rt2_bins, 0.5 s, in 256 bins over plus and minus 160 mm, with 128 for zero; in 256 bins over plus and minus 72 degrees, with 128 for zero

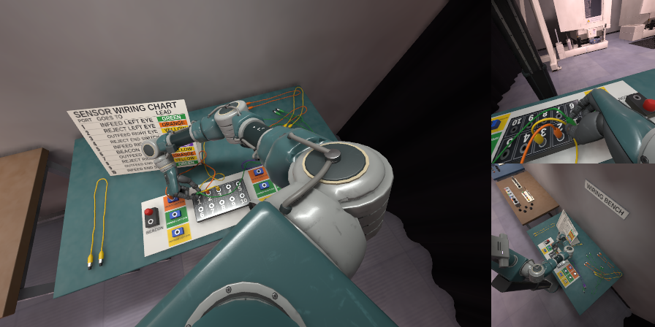R 362 -33 85, -59 -42 -69, -57 82 -1, 2, tips 15 35 124, 16 60 125, 7 45 63, -10 43 56, -22 42 51. Base. Head -44 64. Camera 99 -46 720, 31 -31 -90, -70 -72 0

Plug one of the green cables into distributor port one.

0 127 128 124 128 129 127 255 128 128 128 128 128 128 128 128 128 128 128 128 128 128 128 128 128 128 128 128
